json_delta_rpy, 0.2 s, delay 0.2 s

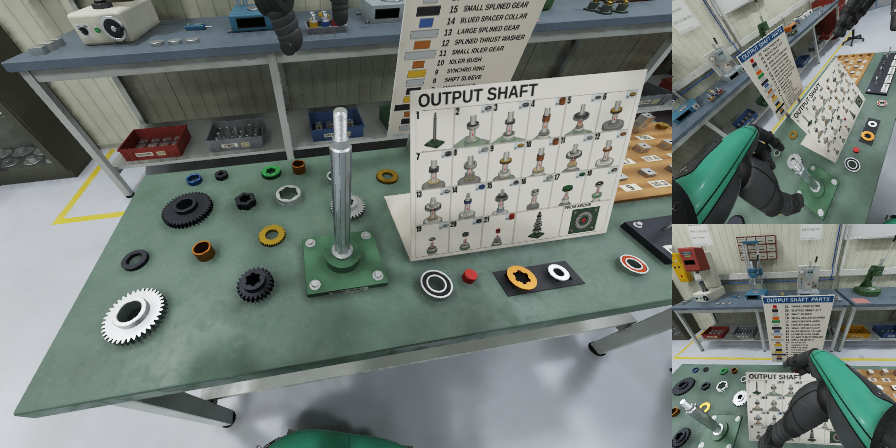R 502 -259 461, 0 62 -79, 100 0 0, 96, tips 15 -12 123, 21 106 124, 4 106 125, -13 107 122, -28 104 102. L 427 51 394, -7 -20 -98, -96 29 1, 45, tips 15 -7 125, 15 -90 126, 6 -43 74, -10 -40 66, -21 -39 59. Base. Camera 191 10 432, 66 9 -75, 11 -99 -3

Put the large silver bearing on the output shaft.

{"left": {"position": {"x": 8.4, "y": -33.8, "z": -32.6}, "rotation": {"roll": -2.1, "pitch": 0.7, "yaw": 5.9}, "grip": 0.48, "thumb": {"thumb_x": 0.0, "thumb_y": 13.9, "thumb_z": -0.3}, "index": {"index_x": 0.0, "index_y": -6.5, "index_z": -1.6}, "middle": {"middle_x": 0.0, "middle_y": -0.1, "middle_z": 3.1}, "ring": {"ring_x": 0.3, "ring_y": -0.1, "ring_z": 2.3}, "little": {"little_x": 0.9, "little_y": -0.3, "little_z": 1.3}}}
